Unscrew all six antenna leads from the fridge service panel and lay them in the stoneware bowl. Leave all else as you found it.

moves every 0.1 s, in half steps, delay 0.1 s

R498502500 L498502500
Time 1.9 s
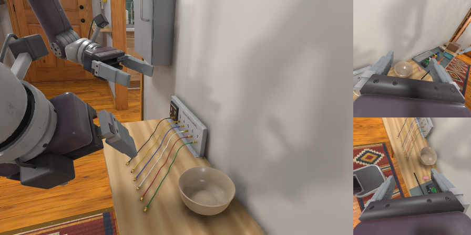C527 R474553316524574562590459513093e437447289 L480542385589518458458497409094e400471397

B500504500
B500514500
B499527501
B498539501
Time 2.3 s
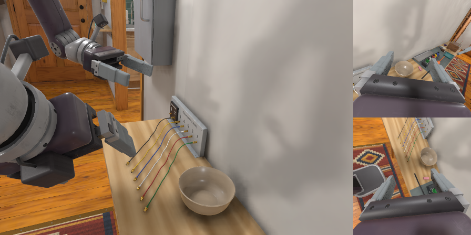C527 R473553318524574563590459513093e436447291 L479542387589518458458497409094e399471400

B498549501
B498557501
B498561501
B498562501
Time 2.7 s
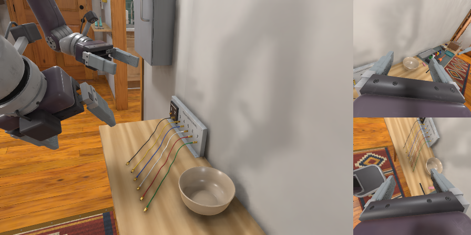C527 R460553339524574563590459514093e425446309 L466542408589518459459496409094e388472417

B498559501
B499554501
B499546501
B499535501
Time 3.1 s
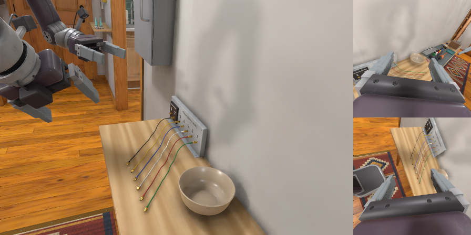C527 R448553361524574562590459514093e412447331 L453542430589518459459496409094e375471439

B499523501
hold
hold
hold
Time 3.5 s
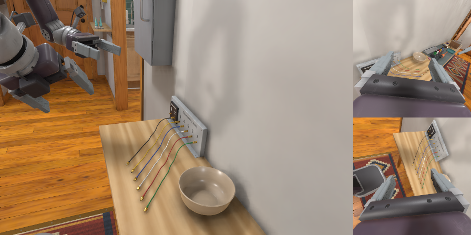C527 R443553369524574562590459514093e407447340 L449542437589518459459496409094e369471448

hold
hold
hold
L491502545500490500500
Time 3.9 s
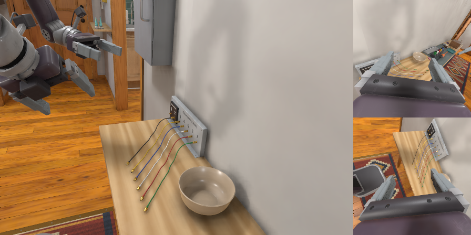C527 R444553368524574563590459514093e407447340 L450542436589518459459497409094e369471448

L489502583500480500500
L484502599500476500500
L480502600500474500500
L476502599500474500500
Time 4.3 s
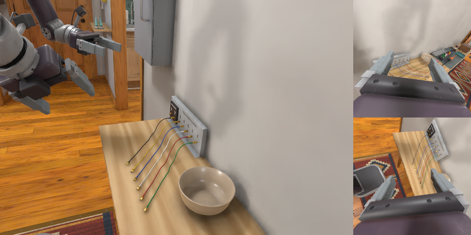C527 R444553368524574563590459514093e407447340 L447542453594518472472496404094e367472453

L470502599500474500500
L466500598500474500500
L463500595500474500500
L457502592500474500500
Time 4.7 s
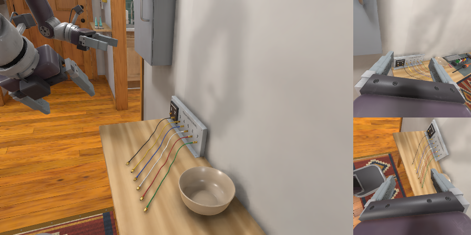C527 R444553368524574563590459514093e407447340 L442542475598518490490496401094e362472459

L456502584502474500500
L471502552502484500500
L489502518500494500500
hold
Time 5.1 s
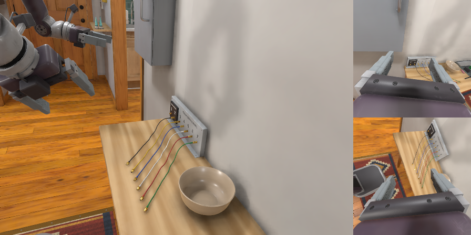C527 R444553368524574563590459514093e407447340 L435542489598518503504496400094e358472463

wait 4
L498502500
hold
hold
hold
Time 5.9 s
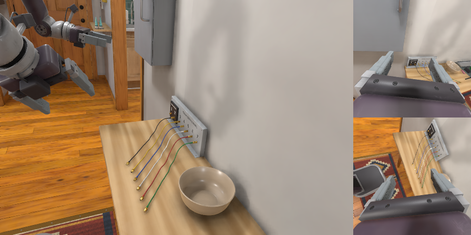C527 R444553368524574563590459514093e407447340 L435543489598518504505496400094e358472463

R502506498497502504500
R509512497497506508500
R514520498494510513500e509502509 L498502500
R523526498489516518500e510506514
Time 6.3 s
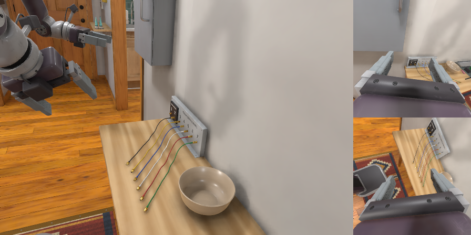C527 R445555367522576561592463512093e408447340 L435542489598518504505496400094e358472463

R531528497487522520500
R540532500485528520500
R552534504483534520500
R561532510481540515500
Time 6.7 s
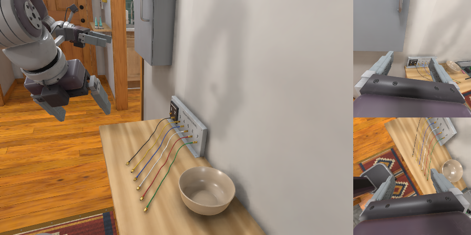C527 R453561367519585549598479498093e414449343 L435542489598518504505496400094e357472463

R570528517482546511500
R579522527485550506500
R585514540488554498500
R587506554495556491500
